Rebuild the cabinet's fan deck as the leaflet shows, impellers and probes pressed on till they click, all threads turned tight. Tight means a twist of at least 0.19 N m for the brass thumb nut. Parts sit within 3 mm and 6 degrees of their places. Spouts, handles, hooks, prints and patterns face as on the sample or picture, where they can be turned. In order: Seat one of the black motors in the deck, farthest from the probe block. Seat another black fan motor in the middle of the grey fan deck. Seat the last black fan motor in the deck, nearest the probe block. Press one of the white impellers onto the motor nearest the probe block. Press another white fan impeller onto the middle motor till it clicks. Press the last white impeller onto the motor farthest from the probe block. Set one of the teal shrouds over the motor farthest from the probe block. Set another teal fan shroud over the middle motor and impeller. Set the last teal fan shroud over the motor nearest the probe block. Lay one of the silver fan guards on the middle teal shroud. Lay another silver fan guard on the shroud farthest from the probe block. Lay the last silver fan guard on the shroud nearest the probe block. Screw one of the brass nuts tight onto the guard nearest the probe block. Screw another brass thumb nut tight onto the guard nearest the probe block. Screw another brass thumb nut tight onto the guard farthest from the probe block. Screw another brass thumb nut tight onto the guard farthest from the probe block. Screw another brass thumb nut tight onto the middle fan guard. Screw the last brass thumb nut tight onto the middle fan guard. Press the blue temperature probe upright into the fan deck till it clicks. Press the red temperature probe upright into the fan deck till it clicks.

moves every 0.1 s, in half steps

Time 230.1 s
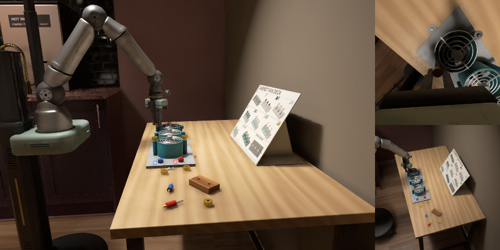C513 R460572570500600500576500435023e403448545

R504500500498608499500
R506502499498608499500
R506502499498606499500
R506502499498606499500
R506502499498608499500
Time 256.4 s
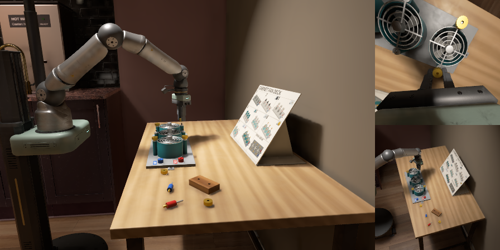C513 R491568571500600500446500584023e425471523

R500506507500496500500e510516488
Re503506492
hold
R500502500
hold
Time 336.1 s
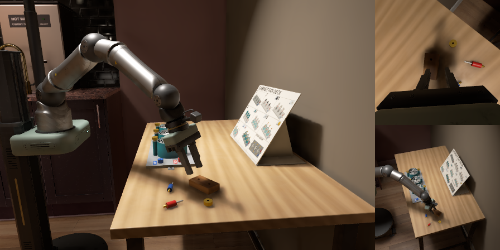C513 R505577431535593489441512420036e419485489

R538520406480458494500
R535522414481462497500
R525524438485472498500
R515522465490484496500
R508514484
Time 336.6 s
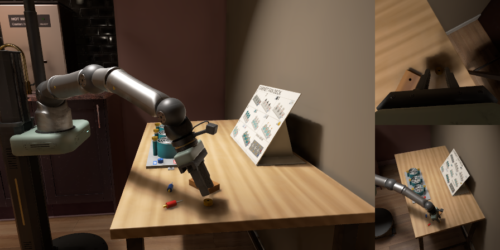C513 R512583412541590487468501405036e420511476

R505508496498498499500
hold
hold
hold
hold
hold
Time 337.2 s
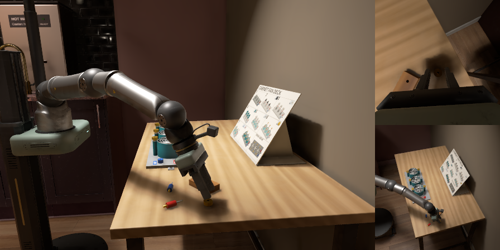C513 R513584411542590486469500405036e420513476

R500514500
R500526500500502500500
R501530498
R503524499
R502514501
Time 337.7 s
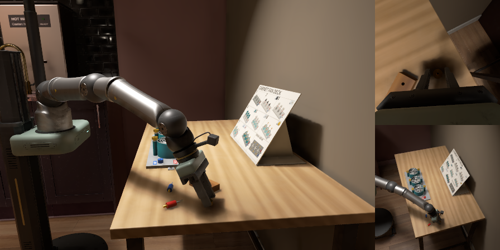C513 R513590411541590486468500405036e421517476

R500508500
hold
hold
R500498500502500501464
hold
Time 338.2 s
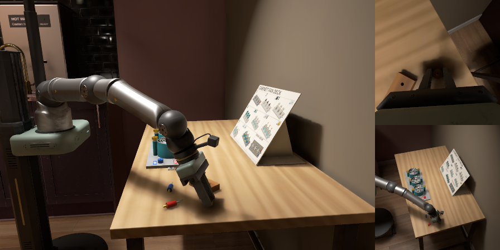C513 R513590411541590487468500405024e421518476

hold
hold
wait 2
R498480511496494502500
R496458526490482508500
R491450556482458517500
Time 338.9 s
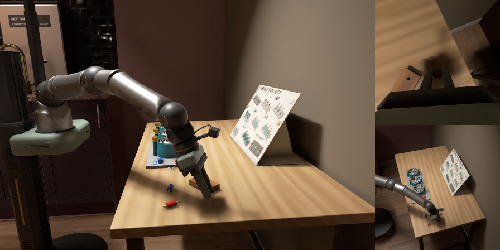C513 R512584415539591486478494403023e421511477

R487462584476436527500
R484468604474424531500
R482472607474418533500
R483476605479416534500
R485478606481416533500
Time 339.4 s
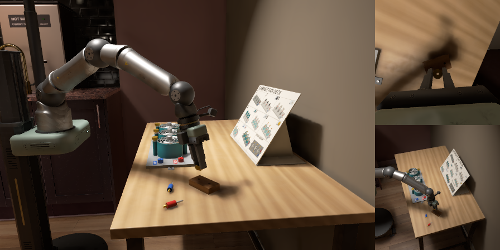C513 R508577443521597487554477419023e422488491

R482478607484416533500
R482476607487416532500
R483476605491414532500
R485476606496414533500
R483476605499414532500
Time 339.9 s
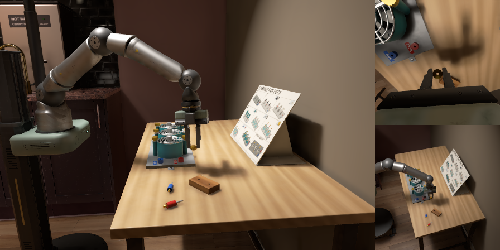C513 R503570473502599487599497489023e422477503

R482476607501414532500
R483474605506414532500
R483476605509414531500
R483476605511416531500
R484474608516416531500
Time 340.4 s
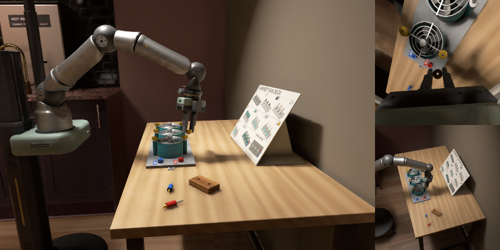C513 R498563502483598487572521566023e423473511

R485474606520416532500
R483476605522416533500
R483478605525418532500
R483482603529420530500
R486502583526436523500
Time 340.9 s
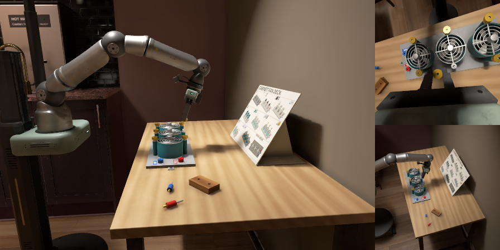C513 R494557531464593488498512599023e429478520

R490522565522452518500e523536512
R492534554518460516500e527556487
R495538530511476509500e521550478
R499538509e513532487
R501526503502498501500
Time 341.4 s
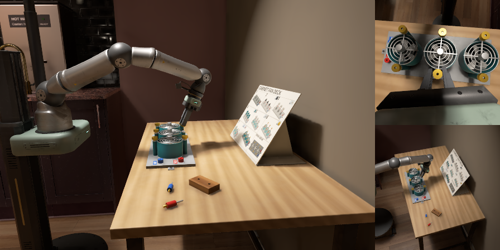C513 R492566540458590489474500597023e434489518

R500512500
hold
hold
R500500500
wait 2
R498500499
R496502500498500499500
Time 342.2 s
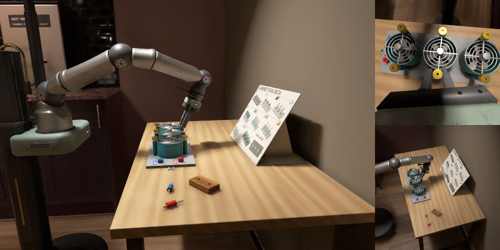C513 R492567540458590489474500596023e434490518

R497506501
R500508500
R500510500
R500512500
R500512500
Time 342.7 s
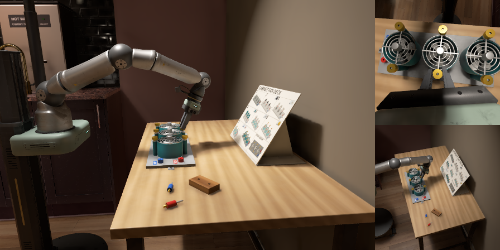C513 R492570540458590488474500596023e435490518

hold
hold
R500504500500500500510
hold
hold
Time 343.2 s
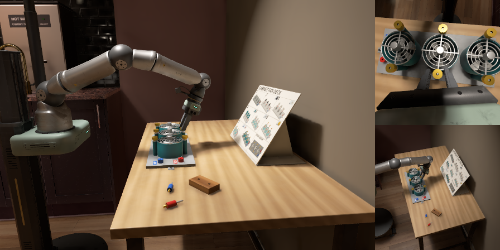C513 R492571540458590488474500596033e435490518

hold
R500500500503500495500
R503500499506496483500
R504500500510492469500
R505500503516488456500
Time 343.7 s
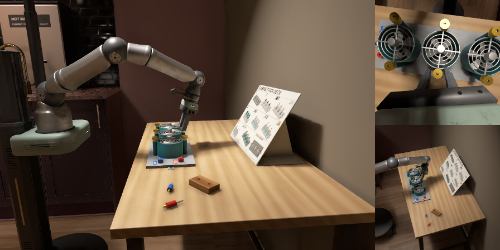C513 R492571540475597493469499595033e431484513

R506500502516488451500
R504498500513490461500
R503500502508494476500
R503502502504498490500
R502504501501500498467
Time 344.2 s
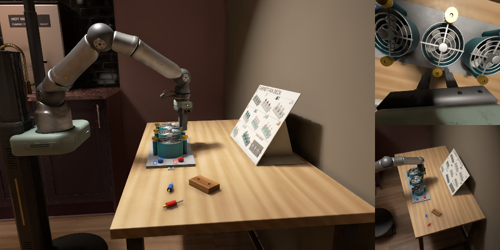C513 R493571541500600500463500593028e420473505

R500504500500500500500
R500502500
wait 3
R500502500500546500500
R500502500500592500500
R500502500500606500500
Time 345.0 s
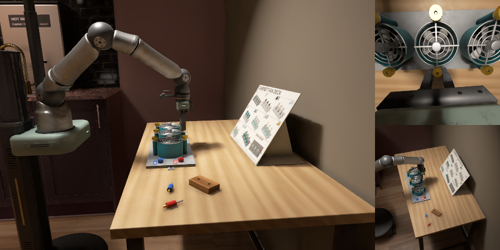C513 R493571540500600500497500600023e420471508

R500502500500608500500
R500502500500608500500
R500502500500606500500
R500502500500608500500
R500502500500608500500
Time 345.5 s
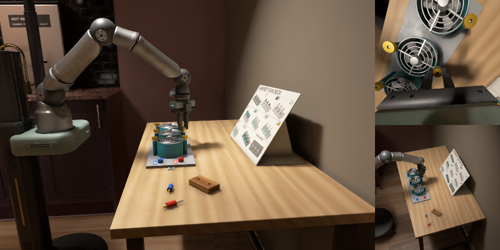C513 R493571540500600500578500563023e419466518

R500502500500606500500
R500502500500608500500e501492529
R500502500500608500500
R500502500500608500500
R500502500500608500500
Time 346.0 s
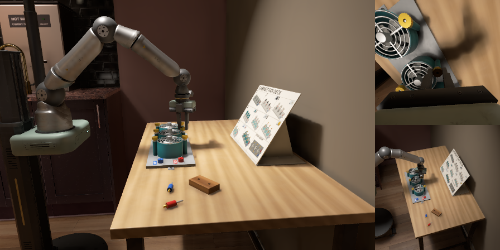C513 R493571540500600500590500456023e419463526

R500502500500606500500
R500502500500606500500
R502502501500608500500
R502502501500608500500
R502504501500606500500
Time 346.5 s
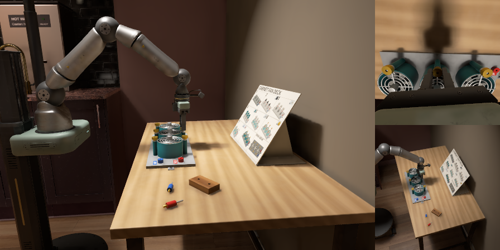C513 R493571540500600500509500400023e419462536

R500504500500608500500
R500504500500608500500
R500504500500606500500
R500504500500608500500
R500504500500608500500
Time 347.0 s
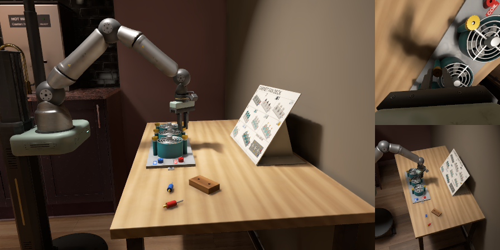C513 R493571541500600500419500441023e418462546

R501504498500606500500
R501504498500608500500
R501504498500608500500
R500504500500606500500
R500504500500606500500
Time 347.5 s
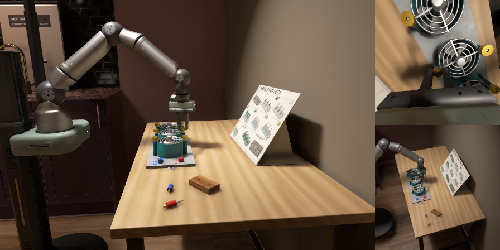C513 R493571541500600500408500539023e418464555

R500504500500608500500
R500504500500608500500
R500504500500608500500
R500504500500608500500
R498504499500608500500
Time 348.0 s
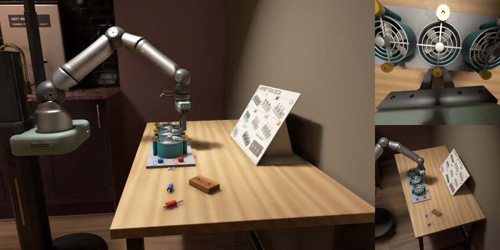C513 R493571540500600500486500599023e419468565

R498504499500600500510e503526544
R500504500500562500500
hold
hold
R500500500500492500500
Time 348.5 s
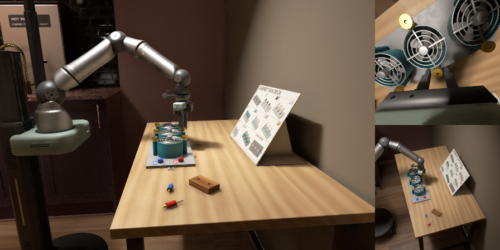C513 R493572540500600500534500594033e419471571

R500500500499454502500
R498500499500414500500
R500500500500396500500
R500500500500392500500
R500500500500392500500
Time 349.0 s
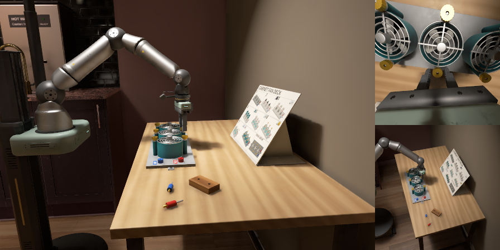C513 R493572540500600500460500592033e419468564

R500500500500392500500
R500500500500392500500
R500500500500392500500
R500498500500394500500
R500500500500394500500
